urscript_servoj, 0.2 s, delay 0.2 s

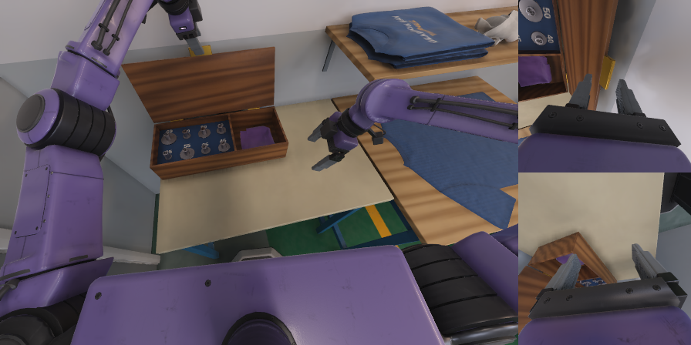R joints 158 64 26 128 -40 -67 -25, 414 -208 180, 11 36 -93, -99 10 -7, 94. L joints 103 11 108 42 -76 -102 -24, 732 119 349, 50 -9 -86, 86 10 49, 45. Torso joints 699. Base. Head -6 60. Camera 116 -7 607, 50 -5 -87, -10 -100 0
servoj([2.7562, 1.1163, 0.4491, 2.2412, -0.6988, -1.1729, -0.4294]) # right
rq_move(0) # right
servoj([1.8014, 0.1960, 1.8858, 0.7364, -1.3212, -1.7838, -0.4157]) # left
rq_move(132) # left
set_torso([0.699])
set_base([0.000, 0.000, 0.0000])
set_head([-0.0984, 1.0501])

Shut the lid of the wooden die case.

servoj([2.7533, 1.1156, 0.4526, 2.2403, -0.6968, -1.1783, -0.4270]) # right
servoj([1.7982, 0.1956, 1.8824, 0.7353, -1.3271, -1.7745, -0.4193]) # left
set_base([0.000, 0.000, 0.0004])
